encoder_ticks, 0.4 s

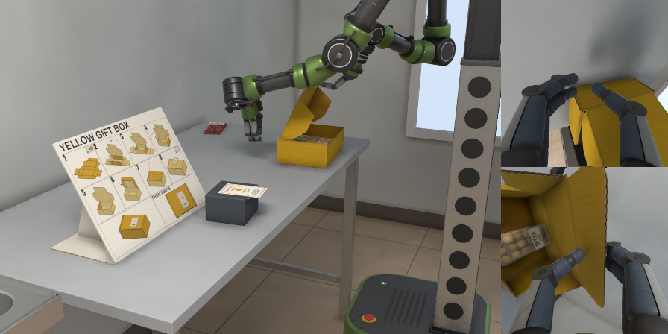R joints -57 -14 125 -17 -98 51, 394 18 272, 87 3 -49, 49 2 87, 13, tips 0 -8 145, 12 22 147, -12 23 147. L joints 9 23 52 62 -92 78, 564 145 99, -8 -41 -91, 7 -91 41, 19, tips 0 19 145, 12 -18 147, -12 -18 147. Torso joints 768. Base. Camera -177 1975 632, 37 -88 -31, -92 -39 0
1399,1886,3471,1852,932,2627,13,0,-8,145,12,22,147,-12,23,147,2151,2311,2637,2758,996,2940,19,0,19,145,12,-18,147,-12,-18,147,768,0,0,2048

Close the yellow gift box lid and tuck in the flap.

1390,1881,3475,1851,930,2635,0,0,5,138,12,8,143,-12,10,143,2151,2311,2637,2758,996,2940,19,0,19,145,12,-18,147,-12,-18,147,768,0,0,2048
